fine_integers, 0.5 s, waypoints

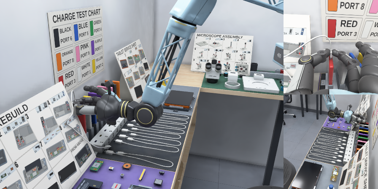R 944 155 183, 96 -27 -4, -27 -96 -2, 0, tips 0 -12 173, 30 86 178, 0 11 176, -30 64 179. Base. Camera 640 1054 574, 7 -93 -36, -100 -8 1
94398,15457,18273,21223,-3111,20512,0,0,-1168,17344,3035,8606,17818,0,1134,17592,-3034,6444,17853,0,0,0

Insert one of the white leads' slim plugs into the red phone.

94729,15435,17923,21196,-3116,20492,0,0,755,16365,3034,8615,17810,0,-2059,15729,-3034,6487,17820,3,0,-3
